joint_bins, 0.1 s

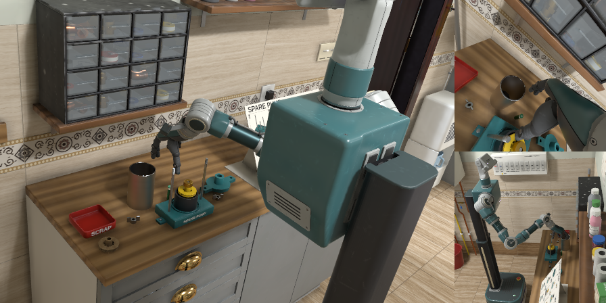R joints 37 24 -43 95 18 -79 40, 606 -75 1009, 1 -1 -100, 100 3 0, 90, tips 15 -6 124, 24 99 126, 6 99 125, -10 41 66, -22 39 59. Torso joints 869. Base. Camera -349 691 1721, 60 -65 -47, -66 -73 15

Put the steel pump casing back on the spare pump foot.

133 119 126 116 124 130 129 255 128 128 128 128 129 128 128 128 128 128 128 128 128 128 128 128 128 128 128
